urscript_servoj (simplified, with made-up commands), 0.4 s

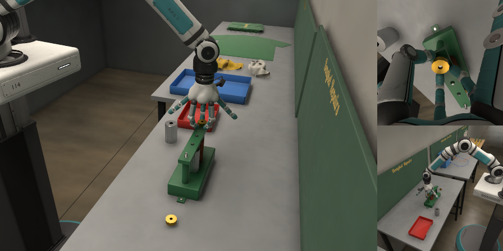R joints -28 49 87 0 44 100, 593 281 155, 0 0 -100, 31 -95 0, 37, tips 0 -27 146, 111 -36 131, 15 22 147, -16 21 146, -111 -36 130. Torso joints 855. Base. Camera 909 -592 676, -33 80 -50, 92 40 3
servoj([-0.4829, 0.8587, 1.5196, 0.0001, 0.7643, 1.7406])
rq_move(195)
set_thumb([0.000, -0.027, 0.146])
set_index([0.111, -0.036, 0.131])
set_middle([0.015, 0.022, 0.147])
set_ring([-0.016, 0.021, 0.146])
set_little([-0.111, -0.036, 0.130])
set_torso([0.855])
set_base([0.000, 0.000, 0.0000])

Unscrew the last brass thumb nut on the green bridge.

servoj([-0.4826, 0.8617, 1.5134, 0.0042, 0.7708, 2.4818])
rq_move(210)
set_thumb([0.000, -0.023, 0.146])
set_index([0.112, -0.037, 0.130])
set_middle([0.013, 0.018, 0.147])
set_ring([-0.013, 0.017, 0.146])
set_little([-0.113, -0.037, 0.129])
set_base([0.000, 0.000, 0.0001])
